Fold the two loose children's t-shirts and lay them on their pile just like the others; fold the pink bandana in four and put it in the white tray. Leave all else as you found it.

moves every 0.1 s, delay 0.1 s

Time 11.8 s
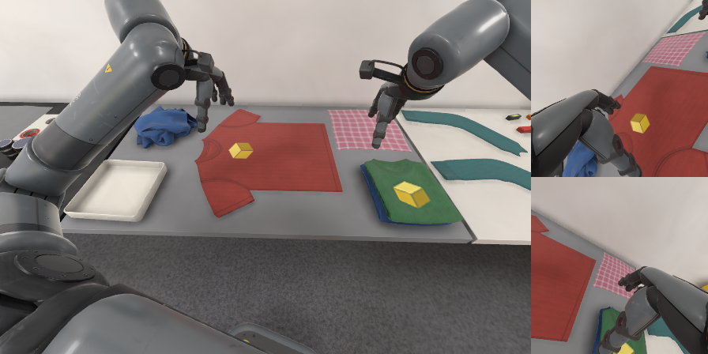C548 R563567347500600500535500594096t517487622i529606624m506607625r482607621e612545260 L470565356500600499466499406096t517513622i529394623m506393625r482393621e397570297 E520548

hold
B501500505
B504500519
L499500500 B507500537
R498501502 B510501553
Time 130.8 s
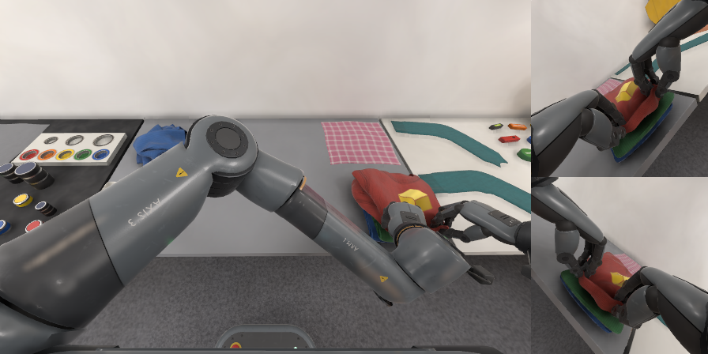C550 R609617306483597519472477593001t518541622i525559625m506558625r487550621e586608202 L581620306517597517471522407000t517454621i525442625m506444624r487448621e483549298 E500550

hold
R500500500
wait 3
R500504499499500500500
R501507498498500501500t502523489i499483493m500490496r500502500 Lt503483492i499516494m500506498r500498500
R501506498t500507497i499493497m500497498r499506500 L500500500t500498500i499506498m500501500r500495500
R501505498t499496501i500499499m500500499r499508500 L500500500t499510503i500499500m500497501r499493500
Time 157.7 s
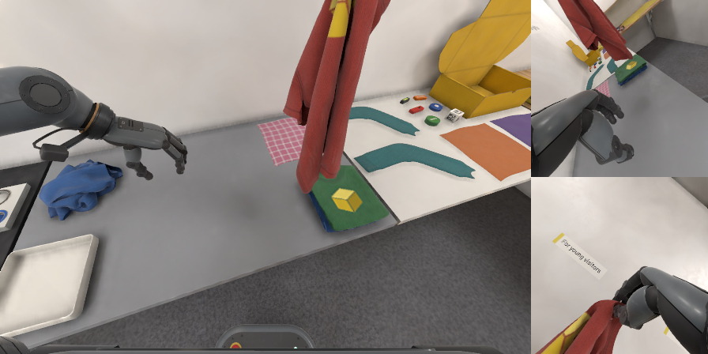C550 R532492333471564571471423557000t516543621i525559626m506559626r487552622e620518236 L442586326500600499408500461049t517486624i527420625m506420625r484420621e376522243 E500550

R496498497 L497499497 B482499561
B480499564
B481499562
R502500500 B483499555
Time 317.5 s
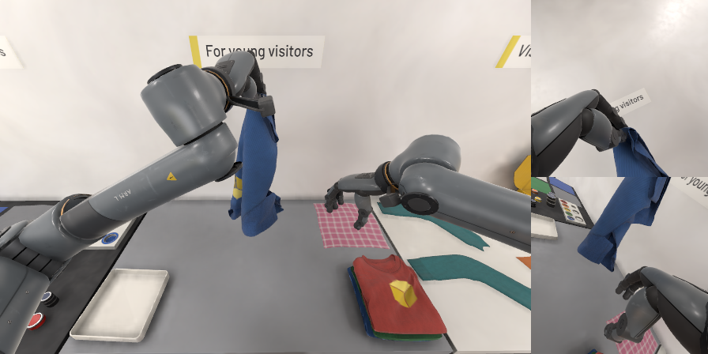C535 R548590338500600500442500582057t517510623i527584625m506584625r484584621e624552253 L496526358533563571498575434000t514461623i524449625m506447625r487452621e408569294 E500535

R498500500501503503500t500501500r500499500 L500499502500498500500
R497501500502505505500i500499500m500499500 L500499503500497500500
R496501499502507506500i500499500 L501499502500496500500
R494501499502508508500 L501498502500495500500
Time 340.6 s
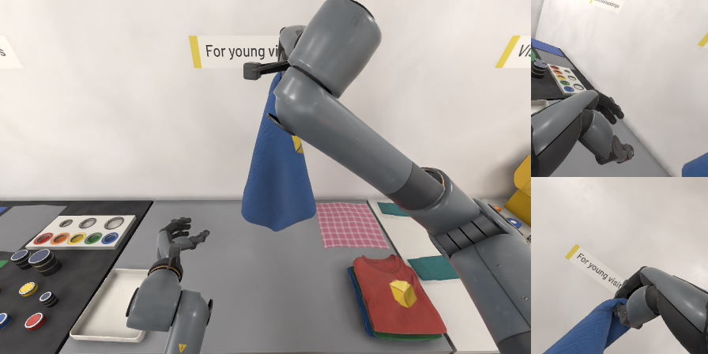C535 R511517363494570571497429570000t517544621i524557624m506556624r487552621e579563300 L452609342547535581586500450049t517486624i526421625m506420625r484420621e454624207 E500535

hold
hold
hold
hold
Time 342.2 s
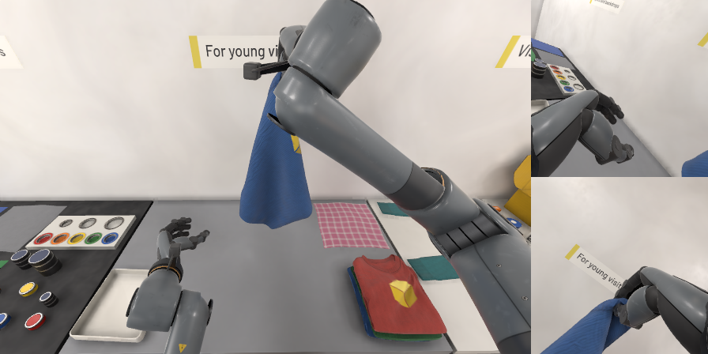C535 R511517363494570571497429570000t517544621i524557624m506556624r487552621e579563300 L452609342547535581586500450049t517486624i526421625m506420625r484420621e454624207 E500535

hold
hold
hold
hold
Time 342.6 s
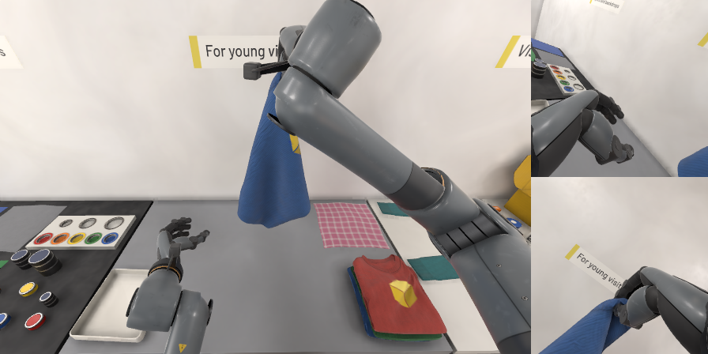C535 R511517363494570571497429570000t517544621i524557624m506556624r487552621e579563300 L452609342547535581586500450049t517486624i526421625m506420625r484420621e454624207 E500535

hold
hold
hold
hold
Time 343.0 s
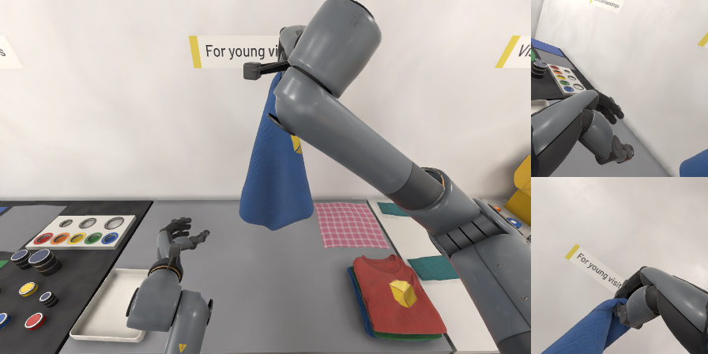C535 R511517363494570571497429570000t517544621i524557624m506556624r487552621e579563300 L452609342547535581586500450049t517486624i526421625m506420625r484420621e454624207 E500535

hold
hold
hold
hold
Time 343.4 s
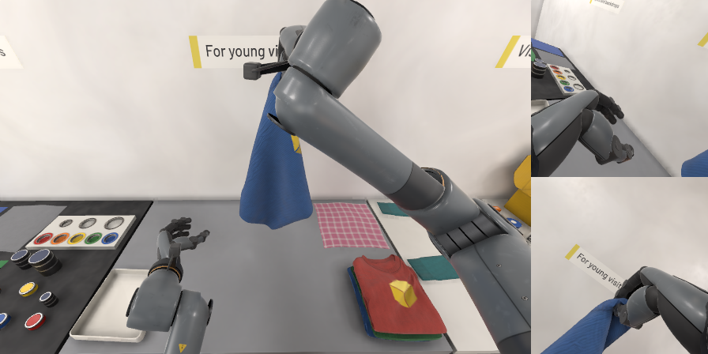C535 R511517363494570571497429570000t517544621i524557624m506556624r487552621e579563300 L452609342547535581586500450049t517486624i526421625m506420625r484420621e454624207 E500535

hold
hold
hold
hold
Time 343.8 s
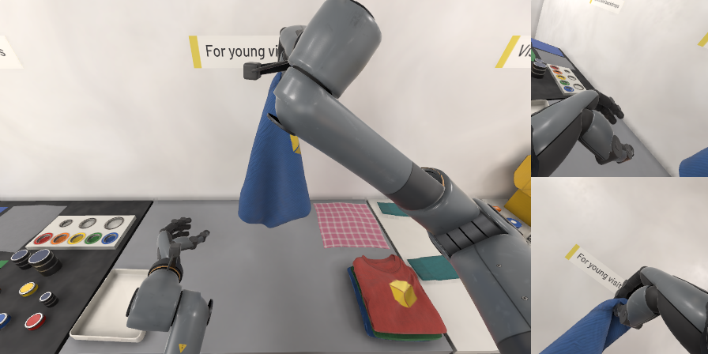C535 R511517363494570571497429570000t517544621i524557624m506556624r487552621e579563300 L452609342547535581586500450049t517486624i526421625m506420625r484420621e454624207 E500535

hold
hold
hold
hold
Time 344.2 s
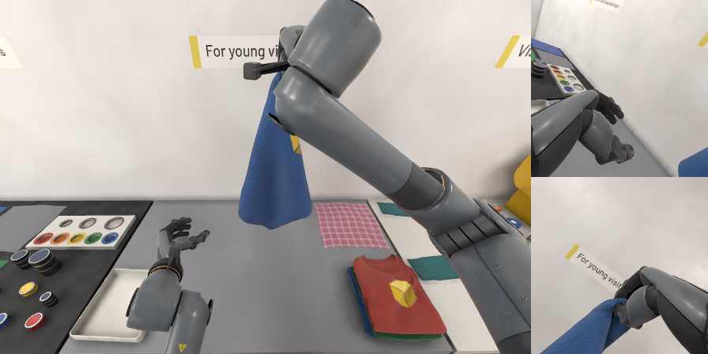C535 R511517363494570571497429570000t517544621i524557624m506556624r487552621e579563300 L452609342547535581586500450049t517486624i526421625m506420625r484420621e454624207 E500535

hold
hold
hold
hold
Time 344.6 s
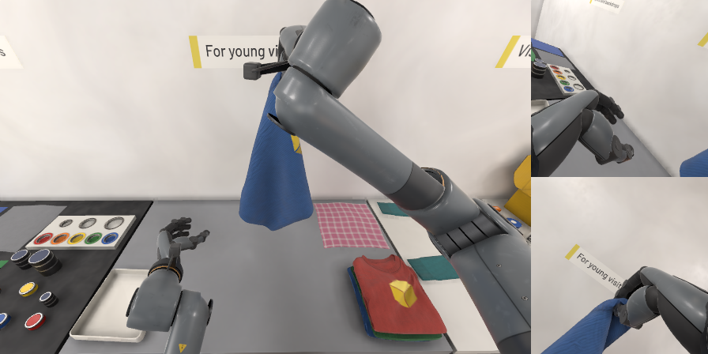C535 R511517363494570571497429570000t517544621i524557624m506556624r487552621e579563300 L452609342547535581586500450049t517486624i526421625m506420625r484420621e454624207 E500535

hold
hold
hold
hold
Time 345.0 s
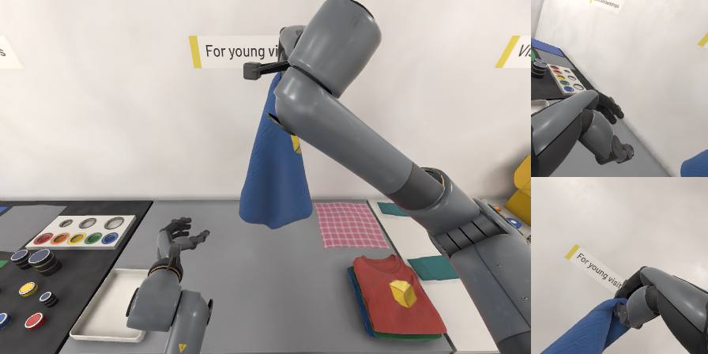C535 R511517363494570571497429570000t517544621i524557624m506556624r487552621e579563300 L452609342547535581586500450049t517486624i526421625m506420625r484420621e454624207 E500535

hold
hold
hold
hold
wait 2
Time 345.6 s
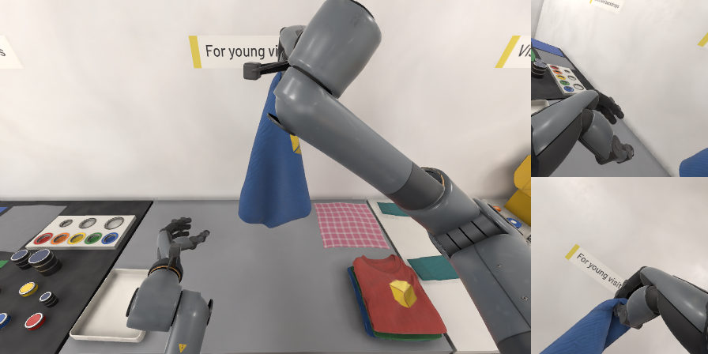C535 R511517363494570571497429570000t517544621i524557624m506556624r487552621e579563300 L452609342547535581586500450049t517486624i526421625m506420625r484420621e454624207 E500535

hold
hold
hold
hold
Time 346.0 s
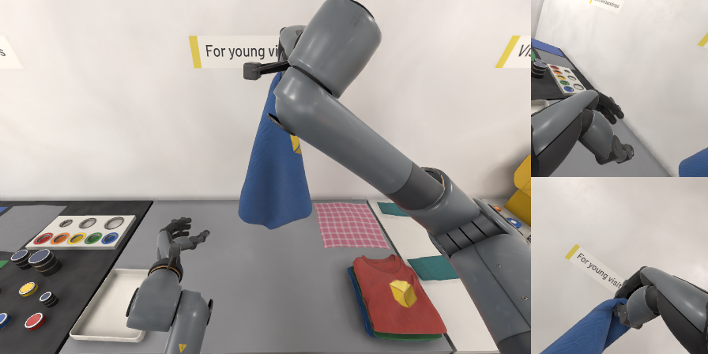C535 R511517363494570571497429570000t517544621i524557624m506556624r487552621e579563300 L452609342547535581586500450049t517486624i526421625m506420625r484420621e454624207 E500535

hold
hold
hold
R500500500500499500500
R499500500500497500500
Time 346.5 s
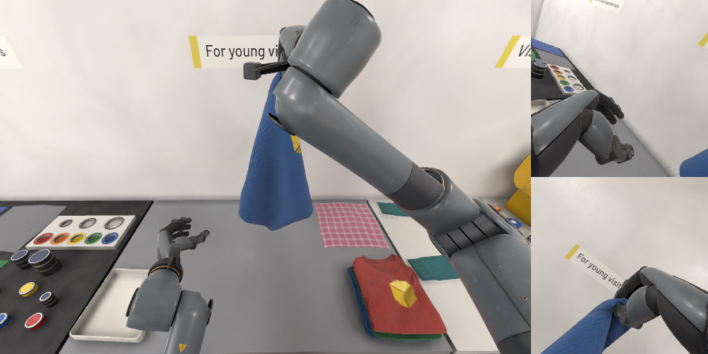C535 R511517363494570571497429570000t517544621i524557624m506556624r487552621e579563300 L452609342547535581586500450049t517486624i526421625m506420625r484420621e454624207 E500535

R499499499500495500500
R500499499500494500500
R500500500500493500500
R500499500500491500500
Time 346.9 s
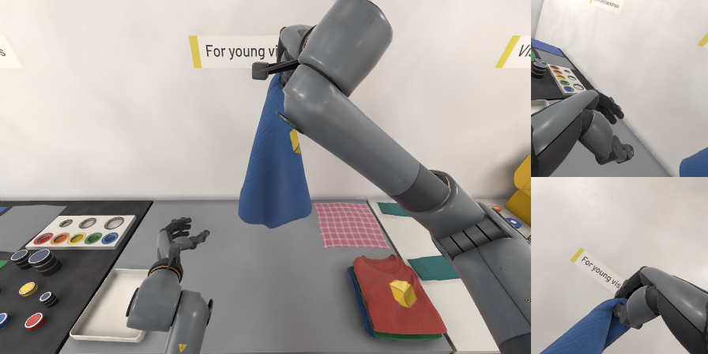C535 R510517363488571570492429570000t517544621i524557624m506556624r487552621e580565299 L452609342547535581586500450049t517486624i526421625m506420625r484420621e454624208 E500535

R499499500500489500500
R499499500500488500500
R499499500500488500500
R499499500500488501500
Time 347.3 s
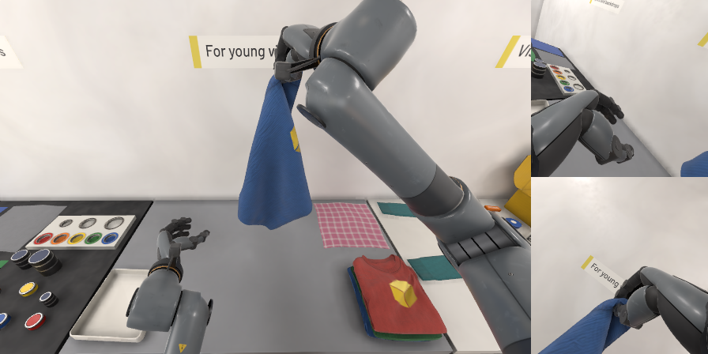C535 R509517363477570567480429568000t517544621i524557624m506556624r487552621e583567297 L452609342547535581586500450049t517486624i526421625m506420625r484420621e454624207 E500535

R499499500500488501500
R499499500500488500500
R498499500500487500500e507501496
R498499501500487500500
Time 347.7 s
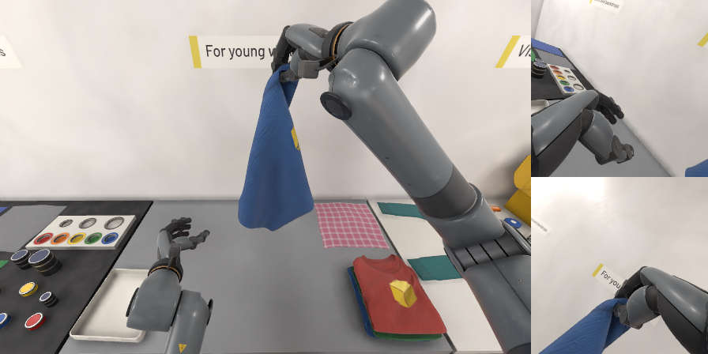C535 R508517363465570562468429563000t517544621i524557624m506556624r487552621e586570295 L452609342547535581586500450049t517486624i526421625m506420625r484420621e454624207 E500535

R499499501500488500500m500490496
R499499501500488500500
R499499500500488500500
R499499500500488501500
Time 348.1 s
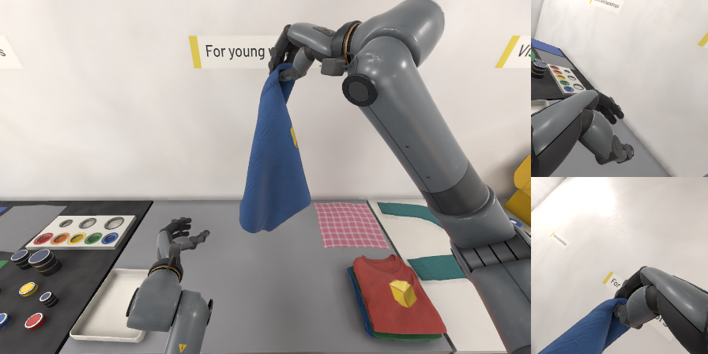C535 R507516363454570554457429556000t517544621i524557624m506556624r487552621e588570294 L452609342547535581586500450049t517486624i526421625m506420625r484420621e454624207 E500535

R498498500500487501500
R498499501499487500500
R498499501500488500500
R498499500500488500500
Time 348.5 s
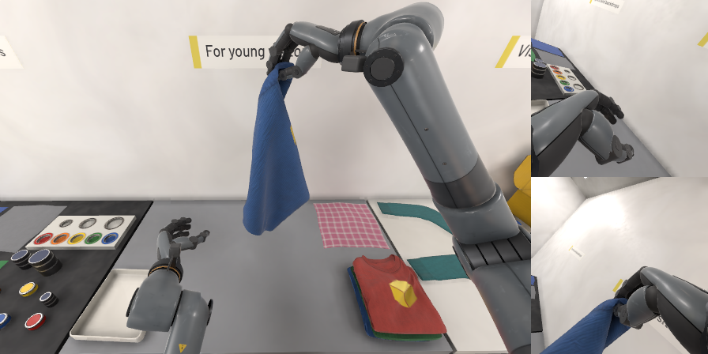C535 R506516363445570545448429547000t517544621i524557624m506557624r487552621e588570294 L452609342547535581586500450049t517486624i526421625m506420625r484420621e454624207 E500535

R498499500500488500500
R498499501500487500500
R498499501500487500500
R498499501499488500500
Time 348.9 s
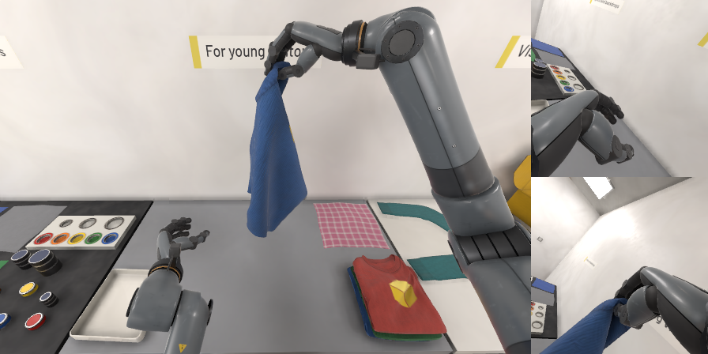C535 R505516363437570534440429536000t516544621i524557624m506557624r487552621e587568295 L452609342547535581586500450049t517486624i526421625m506420625r484420621e454624208 E500535

R498499501499488500500
R498499500500488500500
R498499500500489500500
R498499500500490500500
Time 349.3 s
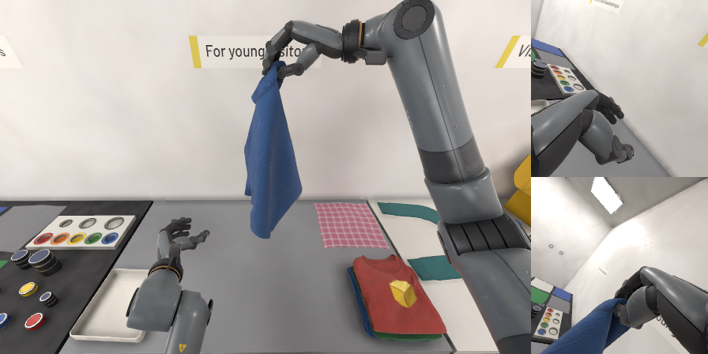C535 R504515363432570522434429525000t516544621i524557624m506557624r487552621e583566298 L452609342547535581586500450049t517486624i526421625m506420625r484420621e454624207 E500535

R498499500500492500500
R499499501500494500500
R499499500500495500500
R499499500500497500500
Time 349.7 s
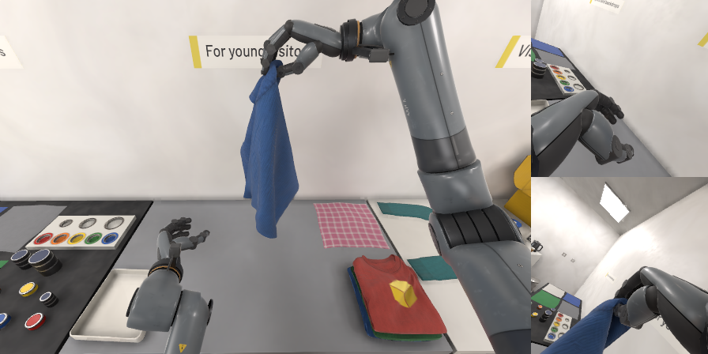C535 R503515363430570514432429517000t516544621i524557624m506557624r487552621e579564300 L452609342547535581586500450049t517486624i526421625m506420625r484420621e454624207 E500535

hold
R500500500500499500500
hold
hold
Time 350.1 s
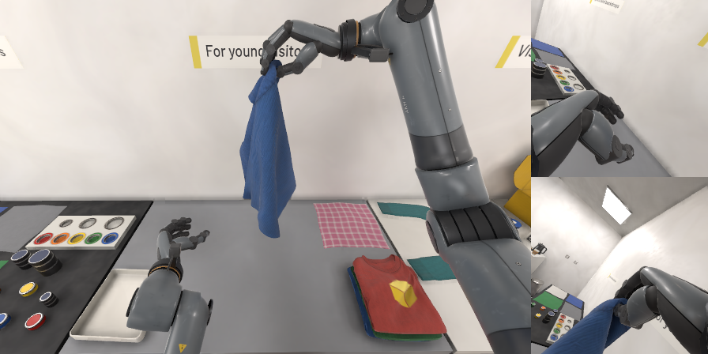C535 R503515363430570512431429516000t516544621i524557624m506557624r487552621e578563300 L452609342547535581586500450049t517486624i526421625m506420625r484420621e454624207 E500535

hold
hold
R501499499
hold
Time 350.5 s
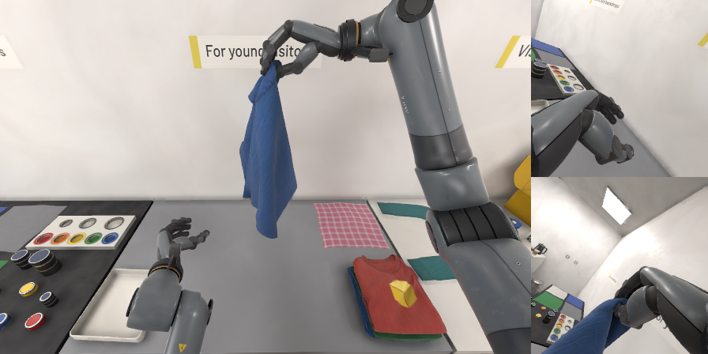C535 R503515363430570512431429516000t516544621i524557624m506557624r487552621e578563300 L452609342547535581586500450049t517486624i526421625m506420625r484420621e454624207 E500535

hold
hold
hold
hold
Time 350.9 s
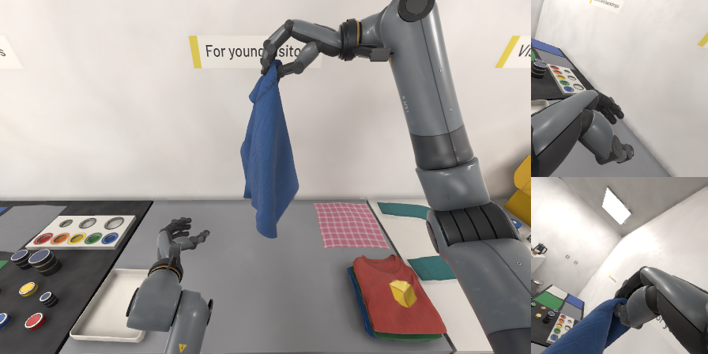C535 R503515363430570512431429516000t516544621i524557624m506557624r487552621e578563300 L452609342547535581586500450049t517486624i526421625m506420625r484420621e454624207 E500535

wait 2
L500498501501502500500e488502502
L500496503501505499500e475504504
L500495505501508498500e461504508
L500494507501510498500e450502510
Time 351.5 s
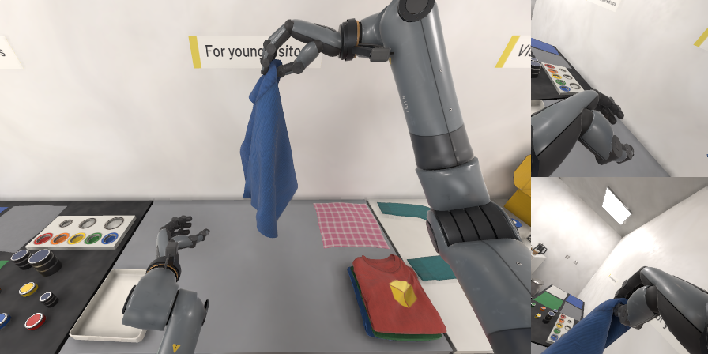C535 R503515363430570512431429516000t516544621i524557624m506557624r487552621e578563300 L452608343550534580585500447049t517486624i526421625m506420625r484420621e448625208 E500535

R499500500 L500492509502513498500e441497514
L500490510502516497500
L501490510502517497500
L501490510502516497500
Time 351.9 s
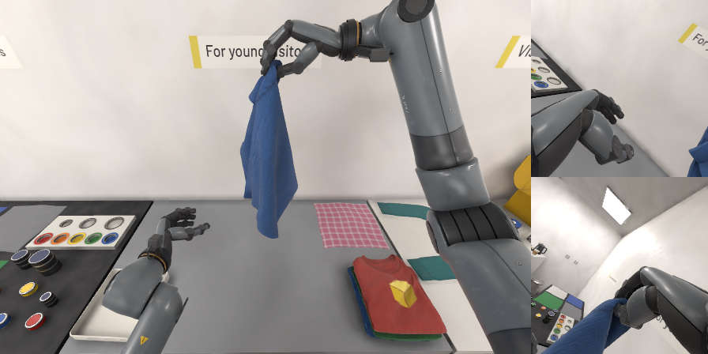C535 R503515363430570512431429516000t516544621i524557624m506557624r487552621e578563300 L454604347568529567570498429049t517486624i526421625m506420625r484420621e425624214 E500535

L501490511501516497500
L501490511501517497500
L502490511502517497500
L502490511502517497500
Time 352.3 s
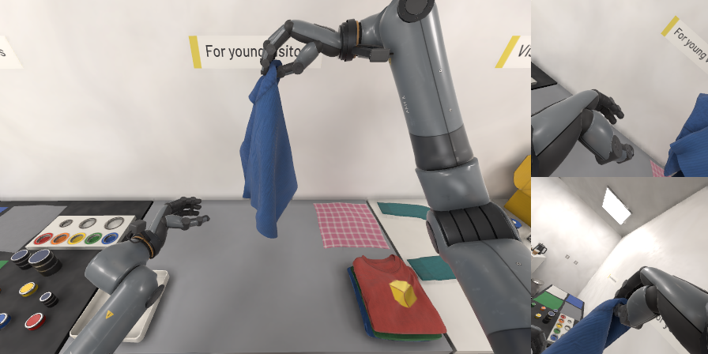C535 R503515363430570512431429516000t516544621i524557624m506557624r487552621e578563300 L455600351584524548550497414049t517486624i526421625m506420625r484420621e403615223 E500535

L503490511502517497500
L503490511502516497500
L503492510501515497500
L505493509501514497500
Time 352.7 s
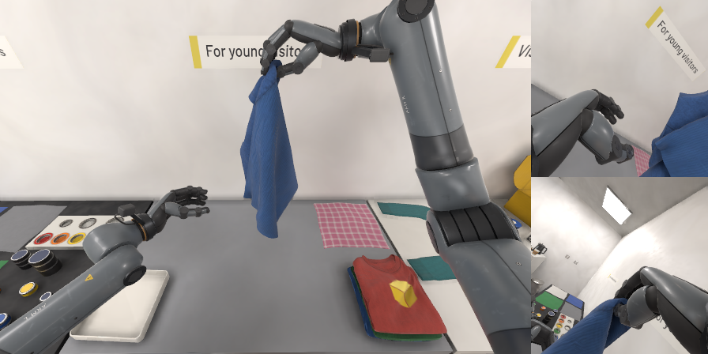C535 R503515363430570512431429516000t516544621i524557624m506557624r487552621e578563300 L457596355595519526527498404049t517486624i526421625m506420625r484420621e383595235 E500535

L501493509501512498500e483422540
L497493509501510499500
L497494507501509499500
R499499499 L499496504501508499500
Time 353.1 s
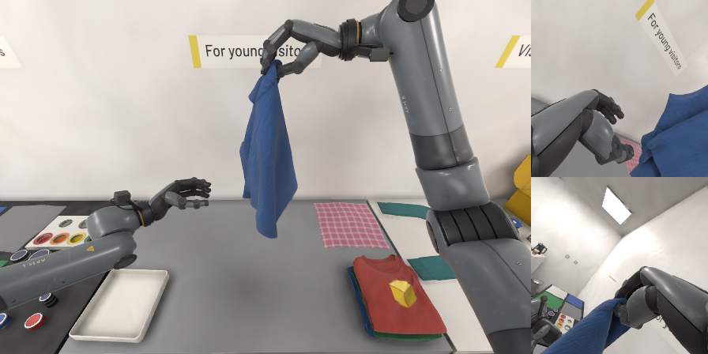C535 R503515363430570512431429516000t516544621i524557624m506557624r487552621e578563300 L457592359598515510510500401049t517486624i526421625m506420625r484420621e374564251 E500535

L500498502500506499500
hold
R501500500 L502500500
hold
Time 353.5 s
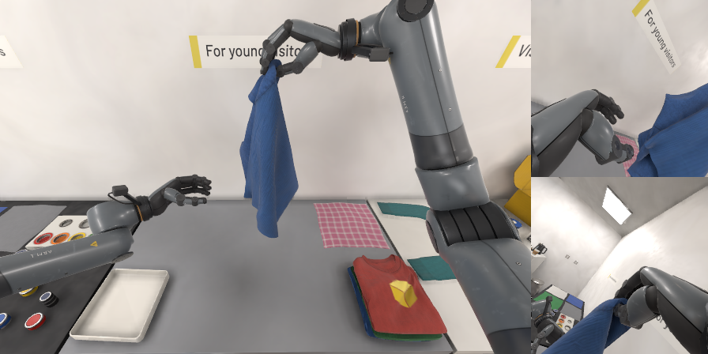C535 R503515363430570512431429516000t516544621i524557624m506557624r487552621e578563300 L457592359599514503503500400049t517486624i526421625m506420625r484420621e376558256 E500535

hold
hold
hold
L503499501500501500500
L506499503500503500500t500499500r500501500
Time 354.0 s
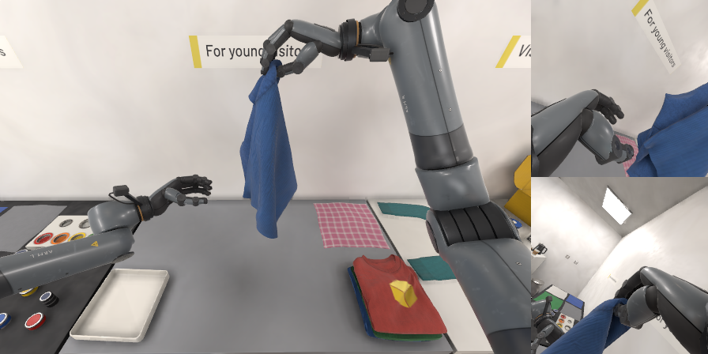C535 R503515363430570512431429516000t516544621i524557624m506557624r487552621e578563300 L457592359599514503503500400049t517486624i526421625m506420625r484420621e376559256 E500535

L510499505500504499500t500495500i500503500m500501500
L513499507500505499500t500498500i500502500m500502500r500502500
L516498507500507499500t501494500i500503500r500502500
L518497507500508498500t501486498i499508499m500505499r500503500
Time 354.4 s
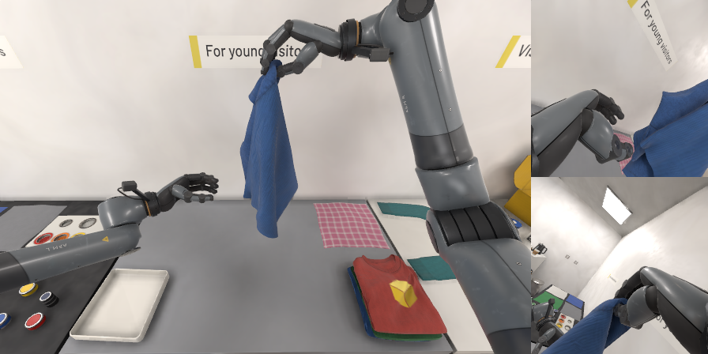C535 R503515363430570512431429516000t516544621i524557624m506557624r487552621e578563300 L462591362599513496496500400045t517484624i526423625m506421625r485422621e378559261 E500535

L519498506500508498500t500499500i500501500m500501500
L520498504500508498500t500493499i500505500m500504500r500503500
L520498503500508499500t499505501i500499501m500502501
R500499499 L520499502500507499500t500503500m500502500r500502500
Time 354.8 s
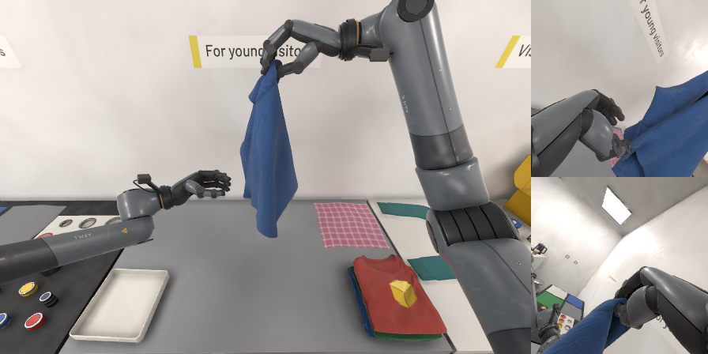C535 R503515363430570512431429516000t516544621i524557624m506557624r487552621e578563300 L471590364598510484484500401033t517476623i526427625m506425624r485425621e382560270 E500535

L520499500500505499500i500499500
L519499497
L519500495500501500500
L519500493
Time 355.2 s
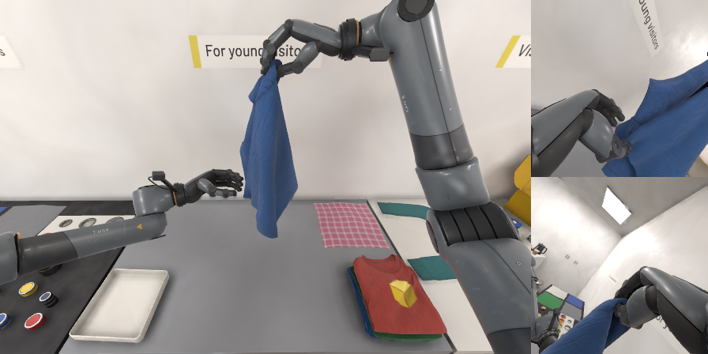C535 R503515363430570512431429516000t516544621i524557624m506557624r487552621e578563300 L479590363597509478477500403037t517480623i526427625m506426624r485426621e386561275 E500535

L517499493500501500500
L514499494i500501500r500501500
L511499495500501500500t500499500m500501500
L507500496
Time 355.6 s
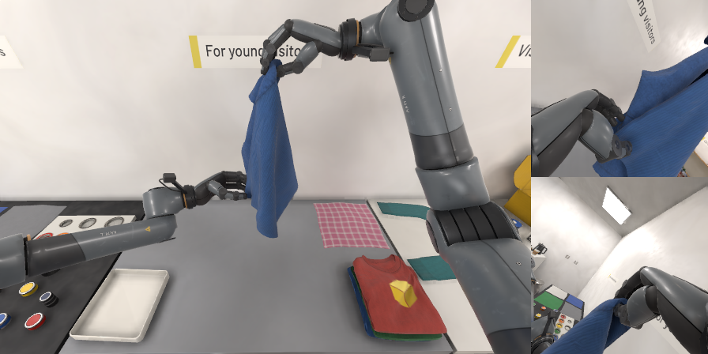C535 R503515363430570512431429516000t516544621i524557624m506557624r487552621e578563300 L486590360597509476476500403037t517480623i526427625m506426624r485426621e387563276 E500535

L503500498
Li500499500
hold
hold
